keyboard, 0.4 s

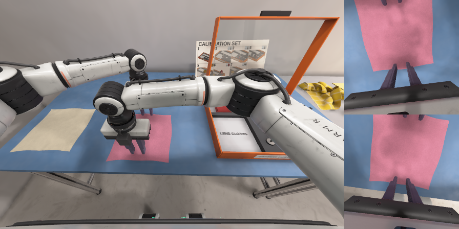R -133 425 198, 0 100 0, 100 0 -2, 31. L -127 425 399, 0 100 0, -100 0 2, 33. Base. Head 0 48. Camera 464, 0 74 67, 100 0 0

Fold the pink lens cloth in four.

R> a2 f10 s1 e1 L> f11 w1 e1
